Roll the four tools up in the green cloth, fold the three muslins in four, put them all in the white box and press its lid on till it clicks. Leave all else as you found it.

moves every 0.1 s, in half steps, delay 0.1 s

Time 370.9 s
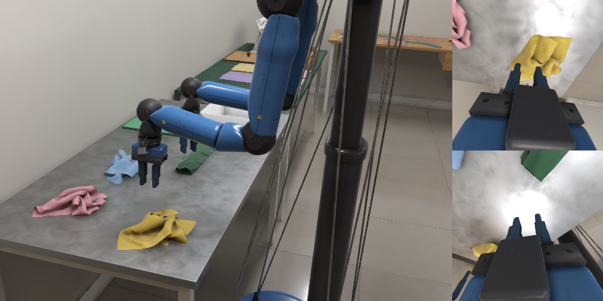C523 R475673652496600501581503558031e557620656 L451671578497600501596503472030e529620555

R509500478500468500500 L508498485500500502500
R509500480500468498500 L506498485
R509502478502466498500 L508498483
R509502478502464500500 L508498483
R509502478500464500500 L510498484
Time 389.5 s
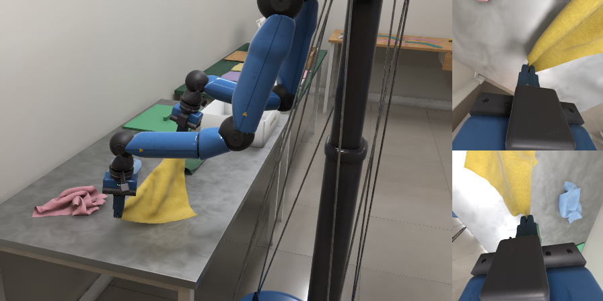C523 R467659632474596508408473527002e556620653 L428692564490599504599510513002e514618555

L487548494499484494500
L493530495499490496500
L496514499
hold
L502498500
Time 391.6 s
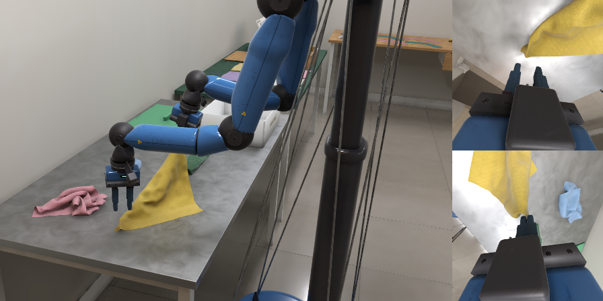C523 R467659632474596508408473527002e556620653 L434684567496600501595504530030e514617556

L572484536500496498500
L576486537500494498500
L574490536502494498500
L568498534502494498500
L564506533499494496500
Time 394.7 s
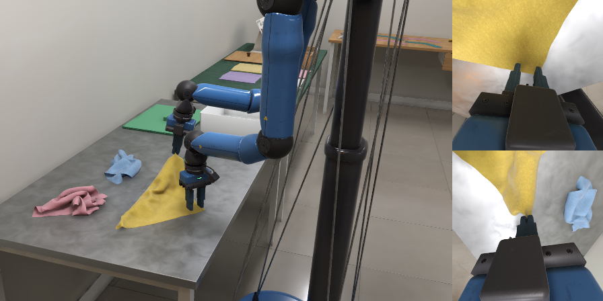C523 R464673648484599505402483512002e553619655 L484703602500600500583500555030e540620549

hold
L502504502
L505508503502498500500
L505510503
L505510503500500500500
hold
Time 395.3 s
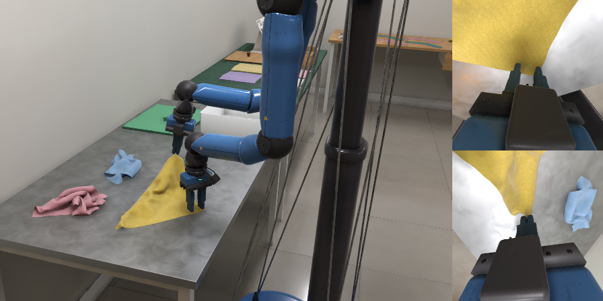C523 R464673648484599505402483511002e553619655 L485704602500600501583499556030e540620549

hold
hold
L502500500
L502504500
L500504500
L500504500
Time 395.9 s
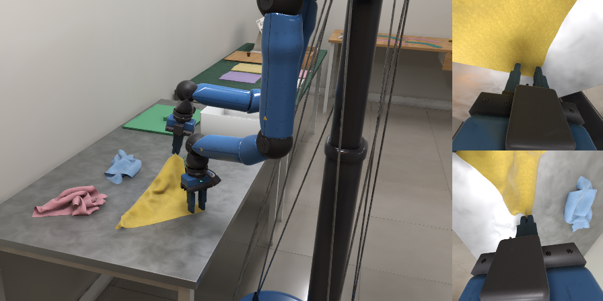C523 R464673648484599505402483511002e553619655 L485705603500600501583500556030e539620550

L500506500500500500490
L500504500500500500490
R500500500 L500504500500500500490
L500504498500500500490
L502504498500500500490
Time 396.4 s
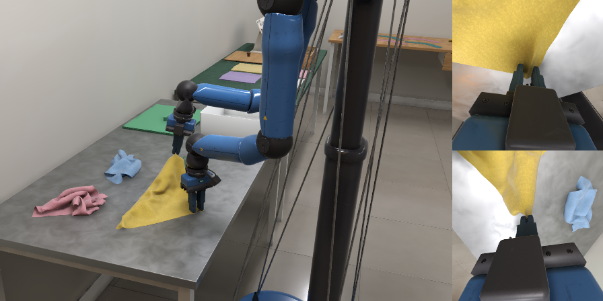C523 R464673648483599505402483511002e553619655 L485705603500600500583500556020e539620550

L502504500500500500490
L502504500500500500490
hold
L500504498500500500495
L500504498500500500495
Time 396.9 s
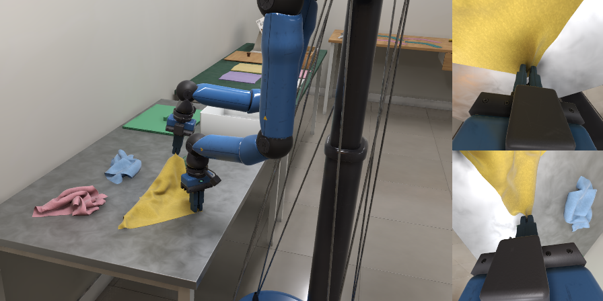C523 R464673648483599505402483511002e553619655 L485705603500600501583500556004e539620550

hold
hold
hold
L502506498
hold
L502504498
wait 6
L502506498
hold
hold
L502504498
hold
hold
hold
hold
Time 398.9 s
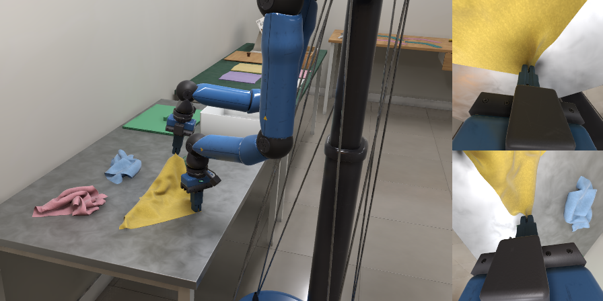C523 R464673648483599505402483511002e553619655 L485705603500600501583500556002e539620550

hold
L502506498
hold
hold
L502504498
hold
hold
hold
hold
L502506498
hold
hold
L502504498
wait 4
L502506498
hold
hold
L502504498
hold
hold
hold
R500494498500498500500 L497486490500506502500
R501488496500496500500 L489464481501512504500
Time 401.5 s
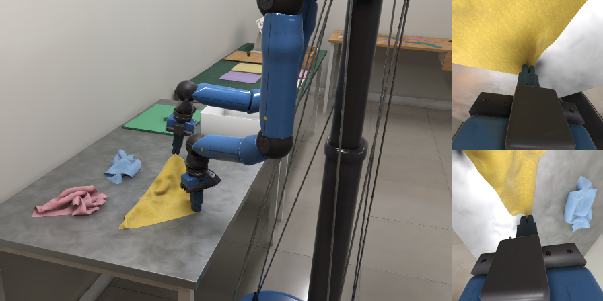C523 R464673648484599505402483511002e553619655 L485705603500600501583500556002e539620550

R501482496502496500500 L484444476503516506500
R503478495502496500500 L482434472501520508500
R503476493500496500500 L480432473499522508500
R505478495500496500500 L479432471499522508500
R503478495500498502500 L478436473498522510500
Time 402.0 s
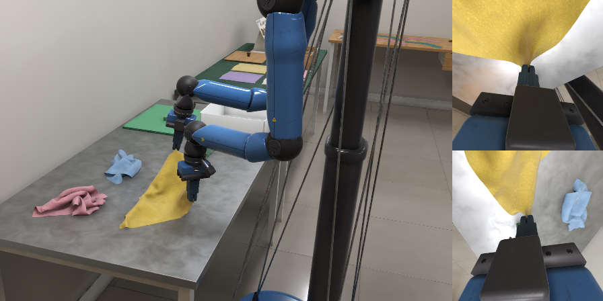C523 R465668646483598505402483508002e553619655 L481690596494600502591504541002e546619545

R505478495 L476440473496522511500
R507476495499500504500 L474440474496524511500
R507476495499500506500 L474440474494524511500
R509476495499500506500 L474442476494522511500
R509474495497500508500 L472442476494522513500
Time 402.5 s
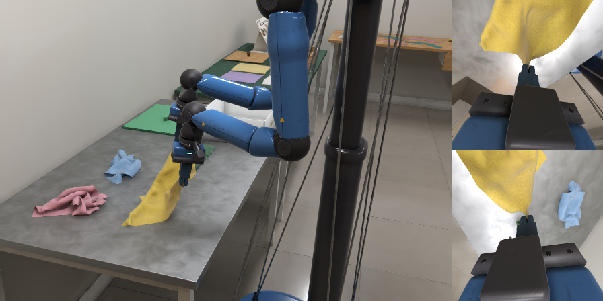C523 R466662645480598504402480507002e555620655 L474673589485599502597515520002e550619544

R507472495497498508500 L470440476494524513500
R507470495499498508500 L470440476496522513500
R507468493499500510500 L470442478496520513500
R505466493499502510500 L471442480496518513500
R505456491499504510500 L469436480498518512500
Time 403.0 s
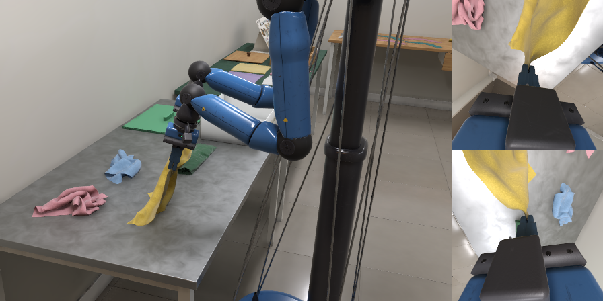C523 R468654643472596502404472507002e560620655 L466657582473596502596527498002e551619545

R502446490502506512500 L465432481500518512500
R500436486502512512500 L461426484500518514500
R500426484502516514500 L459424484502518516500
R497424482502518514500 L461428485502516514500
R497428482502518512500 L464434487504514512500
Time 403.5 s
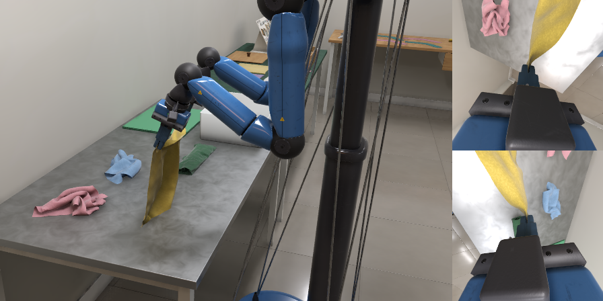C523 R469637640461592507409460515002e560620655 L457637577462592508590539482002e546620549

R498446486503516510500 L473450492503510510500
R499464492503510508500 L483468494501506508500
R499482496501504504500 L492484497
hold
L500500502500500500500
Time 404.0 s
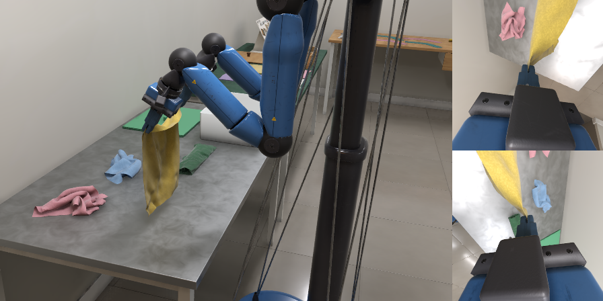C523 R469624637455588513415453524002e556620652 L450625575455589513585547475002e539620552

hold
L500500500
hold
hold
hold
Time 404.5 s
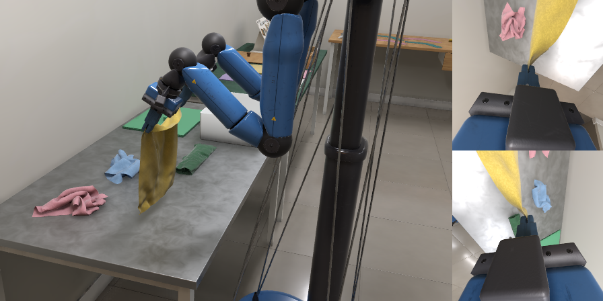C523 R469624637455588513415453524002e556620652 L450625575455589513585546475002e539620552

R502498500
hold
hold
R500500500
hold
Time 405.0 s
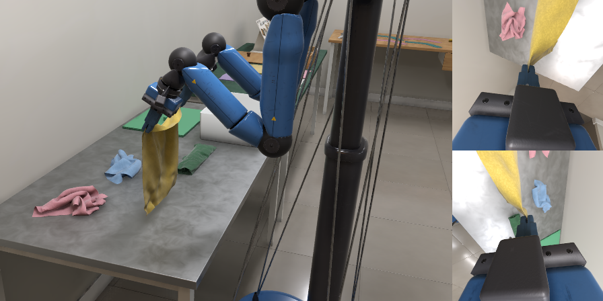C523 R469624637455588513415453524002e556620652 L450625575455589513585547475002e539620552

hold
hold
hold
hold
hold
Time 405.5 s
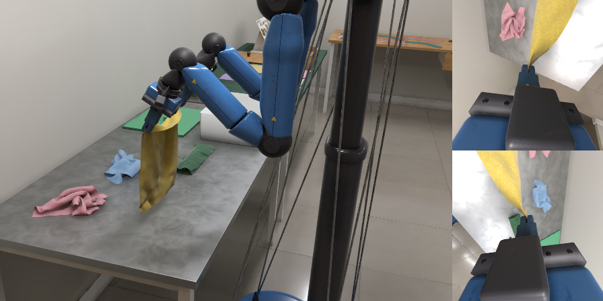C523 R469624637455588513415453524002e556620652 L450625575455589513585547475002e539620552

hold
R500500500500502500500
hold
hold
hold
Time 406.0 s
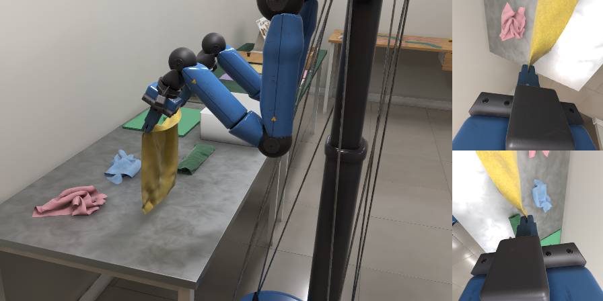C523 R469624637455588513415453525002e556620652 L450625575455589513585547475002e539620552

hold
hold
hold
hold
hold
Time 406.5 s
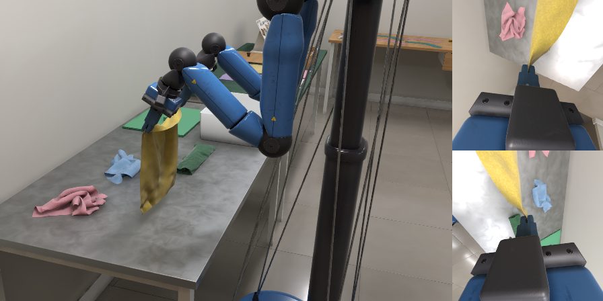C523 R469624637455588513415453525002e555620652 L450625575455589513585547475002e539620552

hold
hold
hold
hold
hold
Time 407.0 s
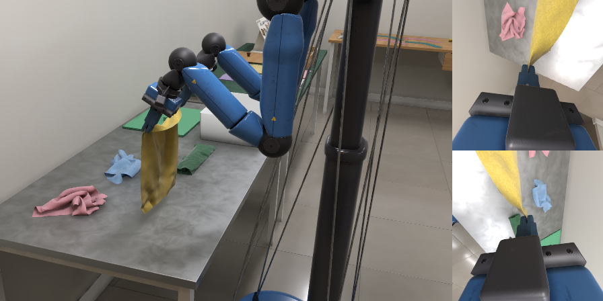C523 R469624637455588513415453525002e555620652 L450625575455589513585547475002e539620552

hold
R502498500
R515500494498504500500 L506500497502504500500
R529502488496508503500 L511500494506510499500
R538504484494512503500 L515502492506512497500
R546506481492514503500 L517506491506512497500
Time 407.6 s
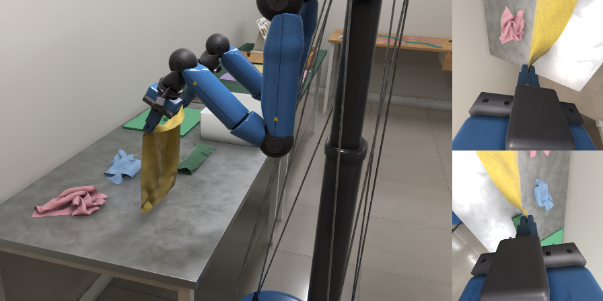C523 R473625635454588514417452529002e558620653 L451625574457588518584547472002e540620552

R548508481492514503500 L517508491508514497500
R548510481492516503500 L515510492508516497500
R548514481492516503500 L515512494508516497500
R546514481492516503500 L515512494508516497500
R542514484492514501500 L513512492508514497500
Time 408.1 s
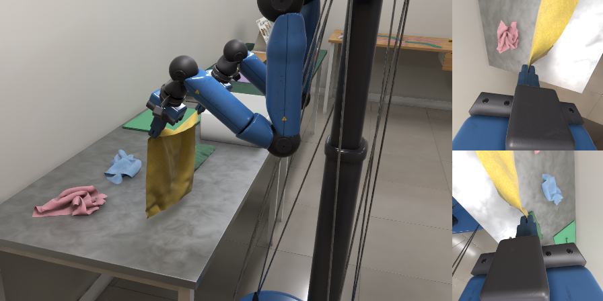C523 R486628630453587514424452545002e568620658 L456628572463588529581546464002e545620552

R538516484494512501500 L511514494506512497500
R530516487494510501500 L510514497504510497500
R523518491496508501500 L508516497504508497500
R513518494498506500500 L504516497
R504520499498502500500 L500518500500502498500
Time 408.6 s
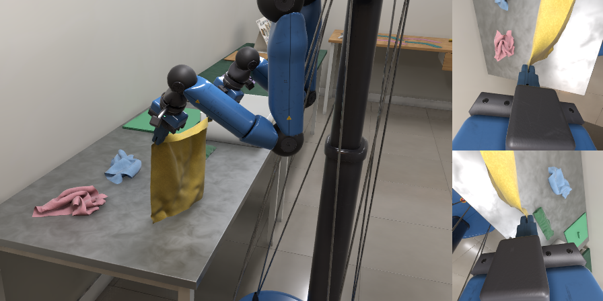C523 R495632626454587515430454554002e574620664 L458632571468587537578547458002e547620554

R495522505498500498500 L493522505
R487526508497500496500 L485526510497502496500
R483528511497500496500 L481528511497502494500
R480528513495498497500 L480528513497500496500
R478528515495498495500 L478528515497500496500
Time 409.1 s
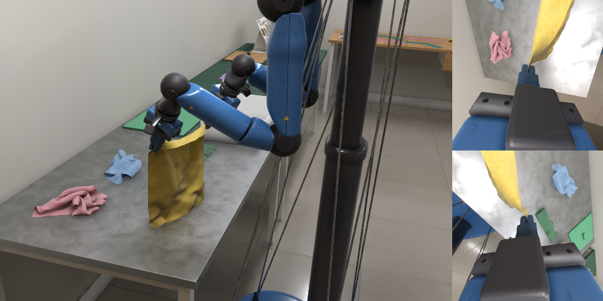C523 R492639628456589513429457556002e576619664 L455639573472589536579543456002e545620553

R478528515497500494500 L478528515495502497500
R478526515497500496500 L478526515495502497500
R476526518499498494500 L474524516495500497500
R472526518499498494500 L472526518495500495500
R470524519499500494500 L473526520493500495500
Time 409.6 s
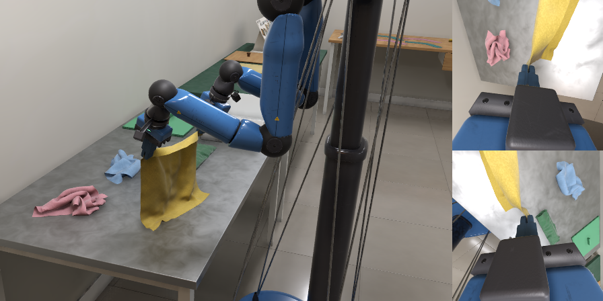C523 R485647633461591510426462556002e576620662 L449647577475591533580538454002e539620553

R471524521499500492500 L471526521493500497500
R469526521499498492500 L468524519493502497500
R469526521499498492500 L469524521493502497500
R471526521499500492500 L471526521492500497500
R471526521499500492500 L471526521492500497500
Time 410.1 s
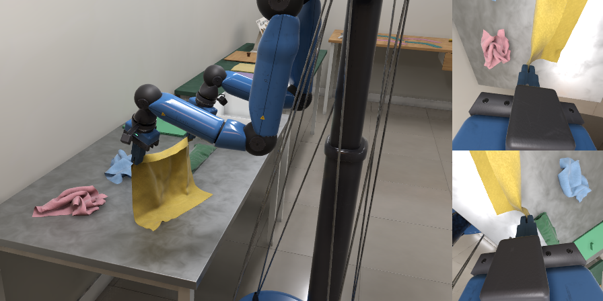C523 R477655638468594508423469555002e570620658 L440655583479594527581532451002e529620554

R471526521499500492500 L471524521493502497500
R471526521499500492500 L470526519493500495500
R471528521499500492500 L471530521491500495500
R469532521499498490500 L467532521491500495500
R467534523498498488500 L465534523491500495500
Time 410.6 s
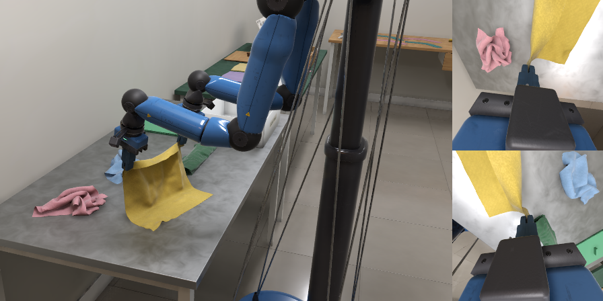C523 R468663644476597507420476556002e561620655 L432663589484597519582524448002e519619557

R465534525498500488500 L465534523489500494500
R465534523498500488500 L465534525489502494500
R467534523498500488500 L467532523491502495500
R469532521499500490500 L471532521491500495500
R474526518499500492500 L474528518491500495500
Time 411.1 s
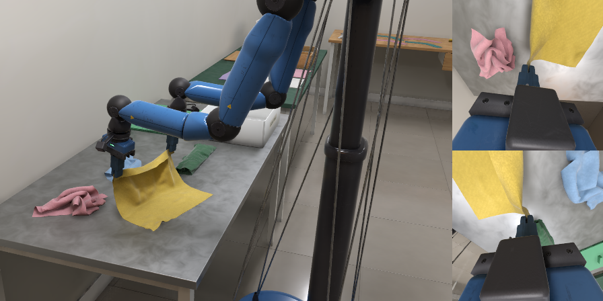C523 R459673651487599505418487555002e547618655 L422673595490599510583514445002e505614563

R478522515499500492500 L478522515493500497500
R485516510499500494500 L485514510496500499500
R491508505 L491508505498500498500
R496504503 L494502503
R498500502500500500500 L500500500
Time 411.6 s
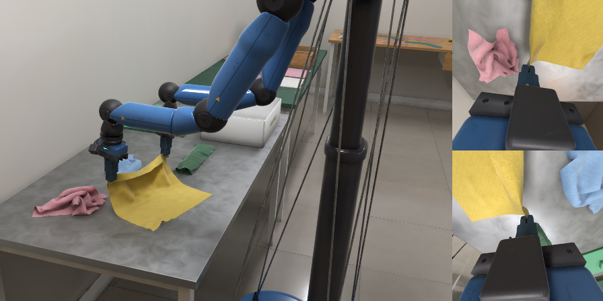C523 R454678654492600504417491555002e538616655 L417678598493600505583509445002e496610568

hold
hold
hold
R513500494500500498500 L510500497498502498500
R529502488499502496500 L521502491
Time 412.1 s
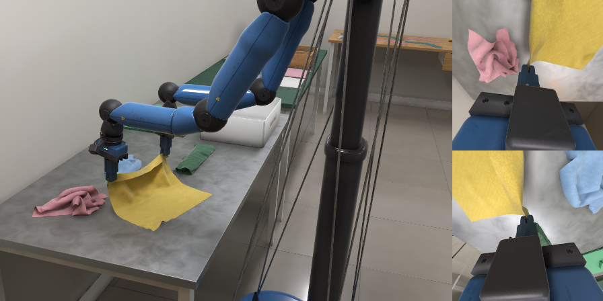C523 R454678654493600504417491555002e538616655 L417678598493600505583509445002e496610568

R538504482497502494500 L530504485497502496500
R543506479497502494500 L536506483495502495500
R541506480497502496500 L536506483495502497500
R539508480497502496500 L534508483497502496500
R536512481497500496500 L532512481
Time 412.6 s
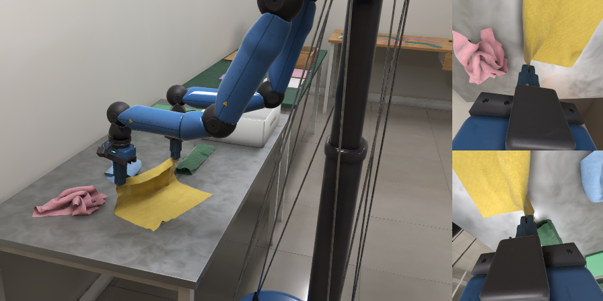C523 R464679649497600503418496557002e545618655 L426679594496600502582504443002e502613566

R532516481497500496500 L529516479497500496500
R530518481 L529520479
R529522479498500498500 L529522479498500498500
R529524479497500496500 L529524478
R529524479 L529524478500500498500
